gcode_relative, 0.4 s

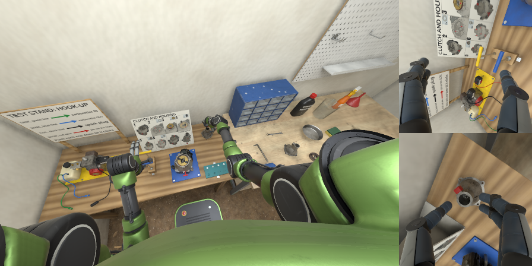R 683 -211 932, 24 -1 -97, -77 -62 -18, 50, tips 0 -34 145, 12 33 147, -12 33 147. L 447 247 1147, 76 5 -64, -64 -4 -76, 126, tips 0 75 145, 12 -74 147, -12 -74 147. Base. Head -12 58. Camera 101 -14 1834, 52 -11 -85, -21 -98 0

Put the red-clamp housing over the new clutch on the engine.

T1 G91 G1 X3.7 Y1.9 Z-25.0 A-0.1 B-0.5 C0.5 S49.8
